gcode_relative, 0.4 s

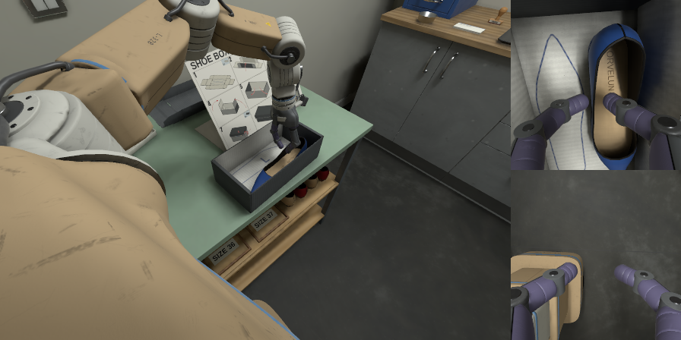R 400 -341 962, 20 0 -98, 0 -100 0, 36, tips 0 -26 146, 0 26 146. L 471 391 869, 5 -10 -99, 2 -99 10, 13, tips 0 15 146, 0 -15 147. Base. Head 49 50. Camera 72 59 1371, 42 49 -77, 76 -65 0

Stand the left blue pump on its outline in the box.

T1 G91 G1 X0.0 Y0.0 Z0.0 A0.0 B0.0 C0.0 S35.3
T2 G91 G1 X0.1 Y0.1 Z62.1 A0.0 B-0.2 C0.0 S17.9
T2 M100 (thumb) 0.0 1.5 0.0
T2 M100 (index) 0.0 -1.2 -0.1
